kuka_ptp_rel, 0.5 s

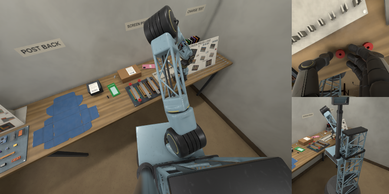R joints -14 50 -49 109 53 47 35, 646 -237 33, 0 0 -100, -16 -99 0, 42, tips 0 -34 176, 30 32 178, 0 32 178, -30 32 178. Torso joints 489. Base. Camera 8 194 805, 52 -7 -85, -14 -99 0

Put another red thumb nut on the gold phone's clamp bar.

PTP_REL {A1 0.43, A2 0.45, A3 0.57, A4 -0.04, A5 0.47, A6 -0.50, A7 -0.37}
GRIP(30.3)
SET_thumb({thumb_x 0.0, thumb_y 6.3, thumb_z 0.0})
SET_index({index_x 0.0, index_y -6.4, index_z 0.1})
SET_middle({middle_x 0.0, middle_y -7.7, middle_z 0.0})
SET_ring({ring_x 0.0, ring_y -6.4, ring_z 0.1})
